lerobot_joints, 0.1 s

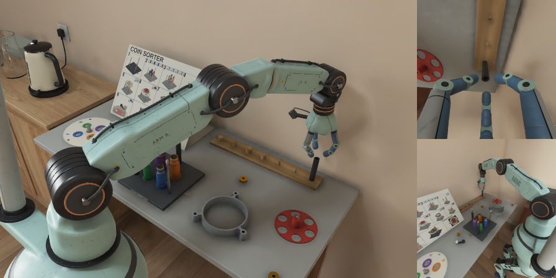R joints 23 58 41 1 71 -1, 631 -287 133, 5 -6 -100, 93 -37 7, 34, tips 0 -25 146, 22 13 146, -22 12 146. Torso joints 280. Base. Camera -310 -558 847, 64 48 -59, 61 -79 1
{"j1.pos": 23.4, "j2.pos": 57.5, "j3.pos": 40.6, "j4.pos": 0.9, "j5.pos": 70.9, "j6.pos": -1.3, "grip.pos": 24, "thumb_x.pos": 0.0, "thumb_y.pos": -25.2, "thumb_z.pos": 146.2, "index_x.pos": 21.9, "index_y.pos": 12.5, "index_z.pos": 146.3, "middle_x.pos": -22.0, "middle_y.pos": 12.4, "middle_z.pos": 146.0, "t1.pos": 279.9, "forward.pos": 0.0, "left.pos": 0.0, "turn_left.pos": 0.0}

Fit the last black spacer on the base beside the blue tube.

{"j1.pos": 23.3, "j2.pos": 57.3, "j3.pos": 41.1, "j4.pos": 0.8, "j5.pos": 70.4, "j6.pos": -1.3, "grip.pos": 25, "thumb_x.pos": 0.0, "thumb_y.pos": -26.1, "thumb_z.pos": 146.3, "index_x.pos": 22.0, "index_y.pos": 12.6, "index_z.pos": 146.2, "middle_x.pos": -22.4, "middle_y.pos": 12.6, "middle_z.pos": 146.1, "t1.pos": 279.9, "forward.pos": 0.0, "left.pos": -0.1, "turn_left.pos": 0.0}
